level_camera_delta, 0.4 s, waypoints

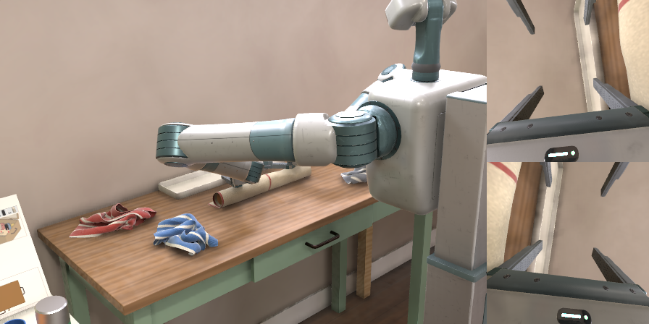R 28 650 1934, -83 15 53, -11 -99 12, 127. L -97 650 1831, -36 16 92, 10 99 -13, 128. Base. Camera 1622, -1 34 94, 100 4 0

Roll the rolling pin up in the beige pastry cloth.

R502488497501500501501 L502489498501500501501 B500500500
